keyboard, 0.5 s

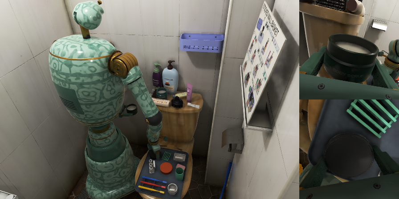R -50 1210 970, 1 100 0, 40 -1 -92, 86. L -202 993 1207, 99 0 -11, -11 1 -99, 82. Base. Camera 1228, -4 60 80, 100 7 0

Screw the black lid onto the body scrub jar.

R> a4 r40 w5 q3 x10 L> x10
